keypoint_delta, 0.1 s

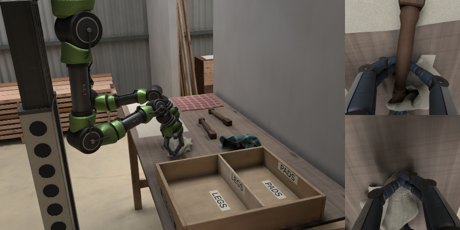R -20 669 1304, 0 100 0, -97 0 -23, 0, tips 0 -3 145, 12 3 146, -12 5 146. L -35 661 1477, 0 100 0, 100 0 4, 24, tips 0 21 145, 12 -19 147, -12 -20 147. Base. Camera 685, -2 35 94, 100 4 0

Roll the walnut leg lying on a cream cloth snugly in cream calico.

R499505499500499499500499499t500503499i500497499m500498499 L499500507485499501515499501t500483494i500514495m500515495 B500500500
